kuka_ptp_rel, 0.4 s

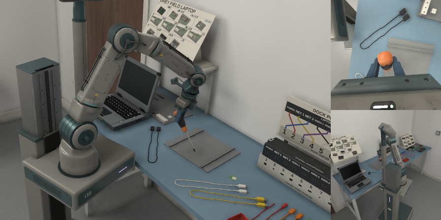R joints -75 23 -18 103 21 64 45, 244 423 187, -24 -1 -97, -5 100 0, 33. Torso joints 490. Base. Camera 963 -824 1013, -47 74 -48, 82 57 8

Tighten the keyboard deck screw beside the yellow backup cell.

PTP_REL {A1 -1.14, A2 -3.74, A3 5.39, A4 6.54, A5 9.88, A6 4.21, A7 0.66}
GRIP(19.8)
